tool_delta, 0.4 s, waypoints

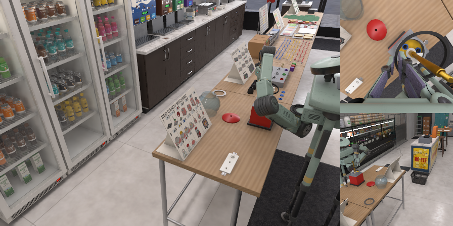R 545 719 1423, 1 99 14, 96 -4 26, 9. Base. Camera 998, -2 53 85, 100 3 0

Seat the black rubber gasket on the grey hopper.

R494497557505485500491 B500500500
